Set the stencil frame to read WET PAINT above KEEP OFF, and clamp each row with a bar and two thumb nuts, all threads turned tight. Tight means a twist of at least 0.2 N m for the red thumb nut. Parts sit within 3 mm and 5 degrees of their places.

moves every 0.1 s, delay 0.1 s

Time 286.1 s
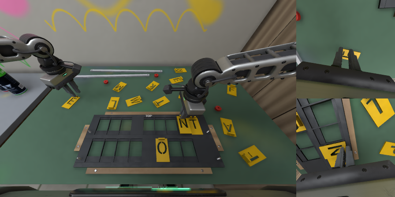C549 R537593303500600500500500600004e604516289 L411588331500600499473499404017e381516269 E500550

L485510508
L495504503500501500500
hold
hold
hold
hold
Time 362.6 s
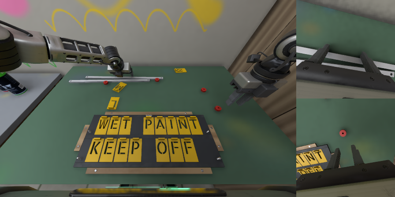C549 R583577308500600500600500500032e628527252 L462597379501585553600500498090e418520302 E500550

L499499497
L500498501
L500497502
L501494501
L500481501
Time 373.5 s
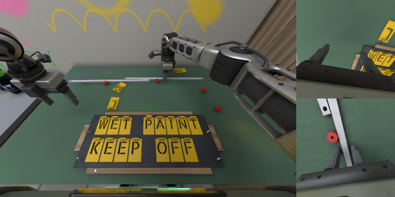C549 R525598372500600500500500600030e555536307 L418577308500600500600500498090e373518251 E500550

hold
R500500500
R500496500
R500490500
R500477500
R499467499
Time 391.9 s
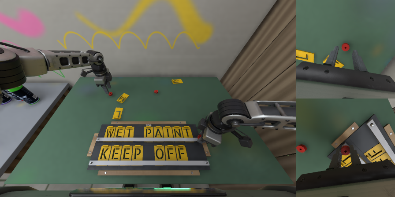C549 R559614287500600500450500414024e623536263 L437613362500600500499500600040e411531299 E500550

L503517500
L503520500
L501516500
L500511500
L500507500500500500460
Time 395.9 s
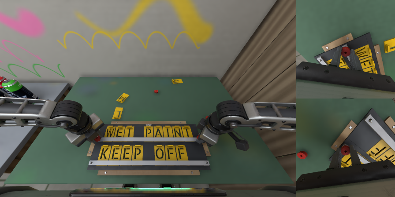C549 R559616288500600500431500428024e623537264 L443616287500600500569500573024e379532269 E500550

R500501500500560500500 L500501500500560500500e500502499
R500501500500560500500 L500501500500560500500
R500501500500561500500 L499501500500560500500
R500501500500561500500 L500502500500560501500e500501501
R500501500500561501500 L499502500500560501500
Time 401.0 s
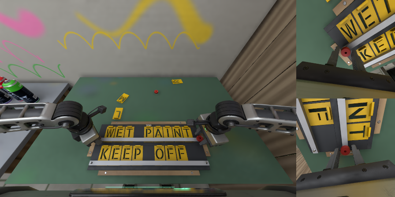C549 R559617288500600500485500599035e623542262 L442617287500600500565500424034e378540264 E500550

R500500500500440500500 L500500500500439500500
R500500500500440500500 L500500500501439500500
R500500499499440500500 L500500500501439500500e499502498
R500500500500441500500 L500500500500439500500
R500500501500441500500 L500500500500440500500
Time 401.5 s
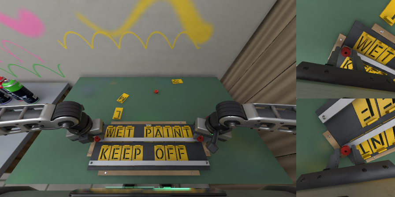C549 R559617288500600500405500531035e623540263 L442617287500600500597500526034e378542262 E500550

R500500500500444500466e499493504 L500500500500444500466
R500500500500464500500 L500500500500464500500
L500500500500486500500
R500500500500498500500
R500500500500504500500 L500500500500504500500
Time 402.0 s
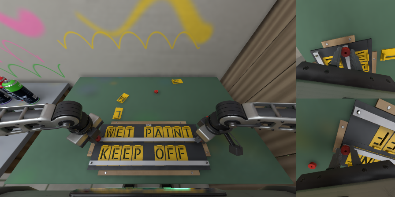C549 R559617288500600500414500448025e623538264 L442617287500600500542500591024e378544262 E500550

R500500500500525500500 L500500500500525500500
R500500500500548500500 L500500500500548500500
R500500500500558500500 L500500500500559500500e500494503
R500500500500560500500 L500500500500560500500
R500500500500561500500 L500500500500561500500
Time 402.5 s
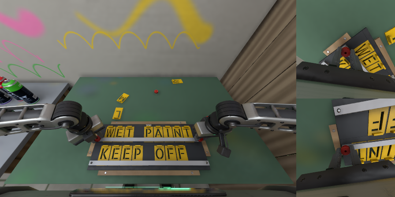C549 R559617288500600500400500502025e623539263 L442616287500600500584500554024e377542262 E500550

R500500500500561500500 L500500500500561500500
R500500500500561500500 L500500499500561500500e501493504
R500500500500561500500 L500500499500561501500
R500500500500561500500e500502499 L499500500500561501500
R500500500500561500500 L499500500500561500500
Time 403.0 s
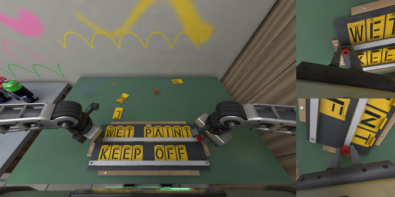C549 R559617288500600500458500591025e623542261 L443617287500600500585500448024e378540264 E500550

R500500501500561500500 L499500500500561500500
R500500501500561500500 L499500500500561501500
R500500501500561500500 L499500500500561501500e500493504
R500500501500561500500 L499500500500561500500
R500500501500561500500e500500500 L499500500500561500500
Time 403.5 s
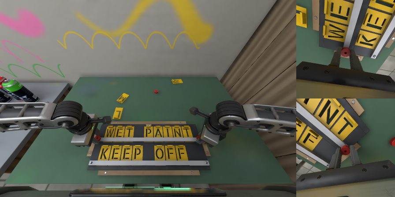C549 R559617288500600500563500577025e623544260 L443617287500600500490500400024e378538265 E500550

R500500501500561500500 L499500500500561500500
R500500501500561500500 L499500500500561501500
R500500501500561500500 L499500500500561500500e501494503
R500500501500561500500 L499500500500561500500
R500500501500561500500 L499500500500561501500
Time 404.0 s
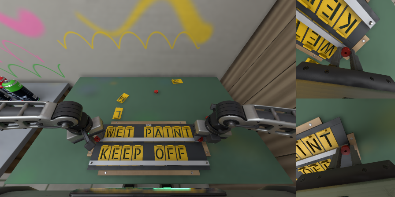C549 R559617287500600500599500488025e623545260 L443617287500600500411500455024e378535267 E500550

R500500501500561500500 L499500501500561500500e503493505
R500500501500562500500 L500500501500561500500
R500500501500562500500 L500500500501561500500
R501500501500557499500e500502500 L500500500501557500500
R501500501500536499500 L500500500500536501500
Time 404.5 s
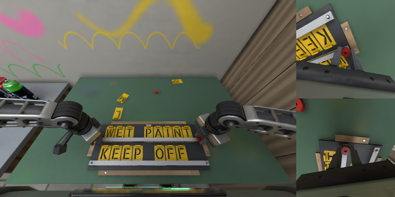C549 R559617288500600500521500402025e623548258 L442617287501600500428500569024e379532268 E500550

L500500500500514501500
R501500501500502500500
hold
hold
R501500501500500500510 L500500500500500500510
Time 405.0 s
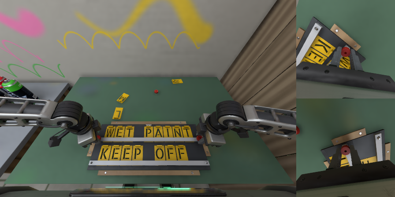C549 R559617288500600500489500401025e623547258 L442617287500600500454500589024e380531269 E500550

R501500501500500500509
hold
hold
R499500499500495500500 L500500500500495500500
R500500499500475500500 L500500500500475500500e500500500
R500500500500452500500 L500500500500453500500
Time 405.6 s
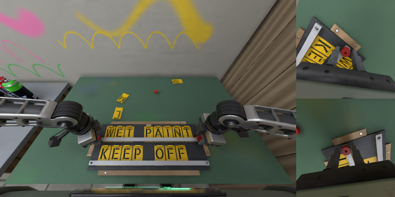C549 R559617288500600500491500400034e623547258 L442617287500600500451500587034e380531269 E500550

R500500500500441500500 L500500501500442500500
R499500500500439500500 L500501500500439500500
R500500500500439500500 L500500500500439500500
R500501500500439500500e500495503 L500500500500439500500e499505498
R500500500500439500500 L500500500500439500500
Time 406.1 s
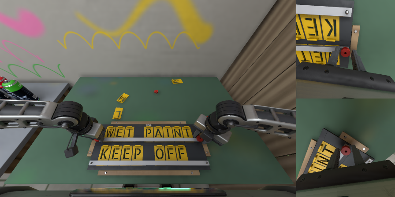C549 R559617288500600500579500439034e623546259 L442617287500600500400500507034e379535267 E500550

R500500500500439500500 L500500500500439500500
R500500499500439500500 L500500500500439500500e499505497
R500500500500439500500 L500500500501439500500
R500500500500439500500 L500500500501439500500
R500500500500439500500e500494503 L500500499500439500500e499503498
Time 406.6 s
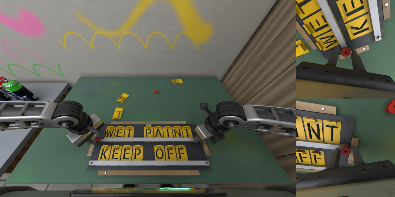C549 R559617288500600500589500545034e623544260 L442617287500600500450500413034e378537266 E500550

R500500500500439500500 L500500500500439500500
R500500500500439500500 L500500501500439500500
R500500500500439500500 L500500500500439500500
R500499500500439500500 L500500500500439500500
R500500500499439500500 L500500500501439500500e499502498
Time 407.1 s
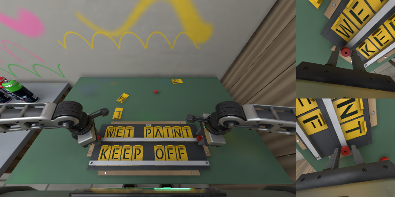C549 R559617288500600500498500600034e623542261 L442617287500600500557500418034e378540264 E500550

R500500500499439500500e500494504 L500500500501439500500
R500500500500439500500 L500500500500439500500
R500500500500439500500 L500500500500439500500
R500500500500439500500 L500500500500439500500
R500500500500439500500 L500500500500439500500
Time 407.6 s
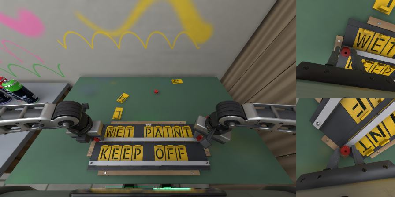C549 R559617288500600500409500542034e623540263 L442617287500600500599500515034e378542263 E500550

R500500500500439500500e499494503 L500501500500439500500e499502499
R500500500500443500466 L500501500500443500466
R500500501500464500500 L500500500500464500500
hold
R500500500500498500500 L500500500500498500500
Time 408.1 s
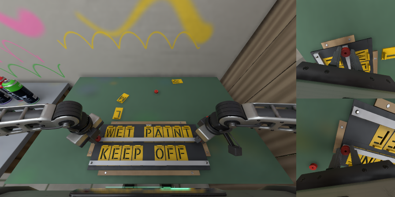C549 R559617288500600500414500448025e623538264 L442617287500600500543500590025e378544262 E500550

R500500500500504500500 L500500500500504500500
R500500500500525500500 L500500500500525500500
R500500500500548500500 L500500500500548500500
R500500500500559500500 L500500499500559500500e500494503
R500500500500560500500 L500500499500560500500
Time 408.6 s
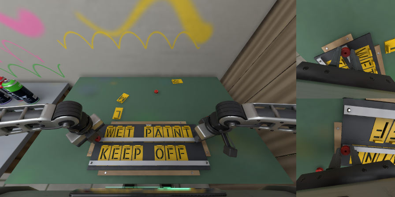C549 R559617288500600500402500480025e623539263 L442617287500600500570500571025e377543262 E500550

R500500500500561500500e500502499 L500500499500561500500
R500500500500561500500 L500500499500561500500
R500500500500561500500 L500500499500561500500
R500500500500561500500 L499500499500561500500
R500500500500561500500 L499500499500561500500e501493503
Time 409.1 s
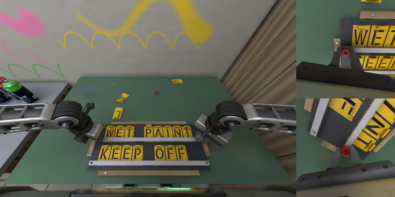C549 R559617288500600500439500579025e623541262 L443617287500600500595500468025e378541263 E500550

R500500501500561500500 L499500499500561500500
R500500501500561500500 L499500499500561501500
R500500501500561500500e500501500 L499500499500561501500
R500500501500561500500 L499500500500561501500
R500500501500561500500 L499500500500561501500e500493504
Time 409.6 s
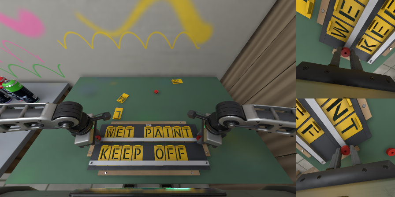C549 R559617288500600500544500590025e623543261 L443617287500600500513500401025e378539265 E500550

R500500501500561500500 L499500500500561501500
R500500501500561500500 L499500500500561501500
R500500501500561500500 L499500500500561500500
R500500501500561500500 L499500500500561500500e502493504
R500500501500561500500 L499500501500561500500
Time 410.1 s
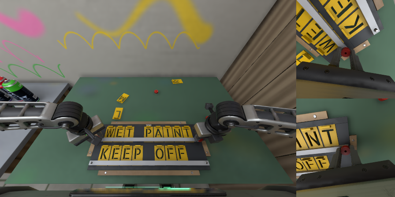C549 R559617288500600500600500500025e623545260 L443617287500600500416500445025e378536266 E500550

R500500501500561500500e500502499 L499500501500561500500
R500500501500561500500 L499500501500561500500
R500500501500561500500 L500500501500561500500
R500500501500561500500 L500500501501561500500e503493505
R500500501500557500500 L500500501501557500500
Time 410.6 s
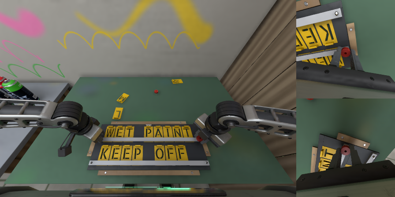C549 R559617288500600500544500410025e623547258 L442617287500600500414500551025e379533268 E500550

R500500501500536500500 L500500500500536500500
R500500501500514500500
L500500500500502500500
hold
hold
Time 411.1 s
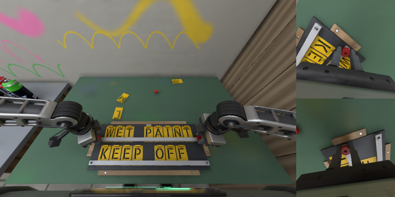C549 R559617288500600500490500401025e623548258 L442617287500600500453500588025e380531269 E500550

R500500501500499500510 L500500500500500500510
R500500501500499500509 L500500500500500500509
hold
hold
R500500499500496500500 L500500500500496500500
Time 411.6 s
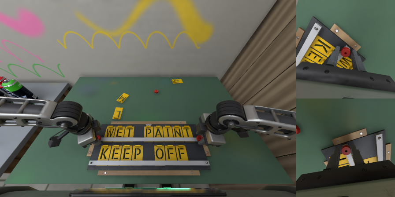C549 R559617288500600500490500400034e623548258 L442617287500600500453500588034e380531269 E500550

R500500499500475500500e500494503 L500500500500476500500
R500500500500453500500 L500500500500454500500
R500500500500441500500 L500500500500442500500
R500501500500439500500 L500500500500440500500
R500500500500439500500 L500500500500440500500e500505498
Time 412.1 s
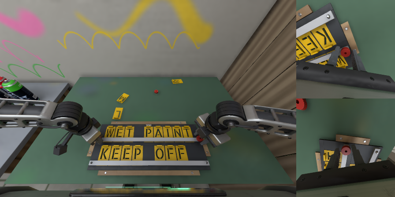C549 R559617288500600500546500411034e623546259 L442617287500600500413500550034e379533268 E500550

R500500500500439500500 L500500500500441500500
R500500500500439500500 L500500500500441500500
R500500500500439500500 L500500500500440500500
R500500500500439500500e500494503 L500500500500440500500e498504498
R500500500500439500500 L500500500500440500500
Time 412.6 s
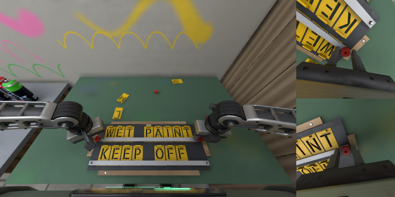C549 R559617288500600500600500502034e623545260 L442617287500600500416500446034e378536266 E500550

R500500500500440500500 L500500500500440500500
R500500499500440500500 L500500500500440500500
R500500500500439500500 L500500500501441500500e499504497
R500500500500439500500 L500500500501441500500
R500500500500439500500 L500500500500440499500
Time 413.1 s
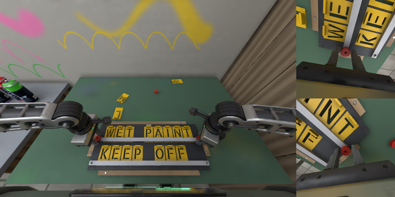C549 R559617288500600500552500585034e623543261 L442617287500600500499500400034e378539265 E500550

R500500500500439500500e500493503 L500500500500440499500e499503498
R500499500500439500500 L500500500500440500500
R500499500500439500500 L500500500500441500500
R500500500499439500500 L500500500500441500500
R500500500500439500500 L500500500500440500500e500502499
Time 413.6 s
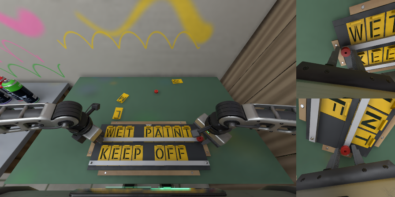C549 R559617288500600500436500577034e623541262 L442617287500600500593500463034e378541263 E500550

R500500501500439500500 L500500500500440500500
R500500500500439500500 L500500500500440500500
R500500500500439500500e500494503 L500501500500440500500
R500500500500443500500 L500500500500440500500
R500500500500464500500 L500500500500441500500
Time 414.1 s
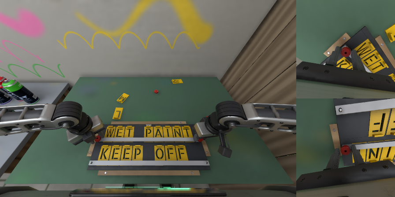C549 R559617288500600500401500488034e623539263 L442617287500600500582500558034e377543262 E500550

R500501500500487500466 L500500500500445500466e500502499
L500500500500465500500
R500500500 L500500500500486500500
hold
R500500500500504499500 L500500500500504500500
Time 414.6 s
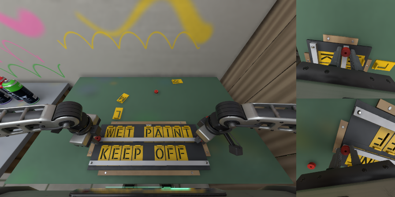C549 R559617288500600500415500447024e623538264 L442617287500600500510500600025e378544261 E500550

R500500500500525500500 L500500500500525500500
R500500500500547500500 L500500500500547500500
R500500500500558500500 L500500500500558500500
R500500500500561500500 L500500500500559500500e500494503
R500500500500561500500 L500500500500559500500
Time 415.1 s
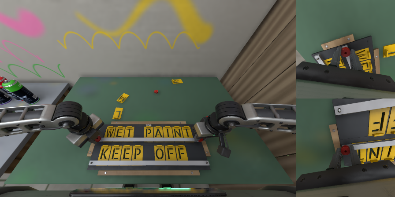C549 R559617288500600500400500501024e623540263 L442617287500600500561500579025e377544262 E500550

R500500500500561500500 L500500500500560500500
R500500500500561500500e500502499 L500500500500560500500
R500500500500561500500 L500500500500560500500
R500500500500561500500 L500500500500560500500e500493504
R500500500500561500500 L499500500500560500500
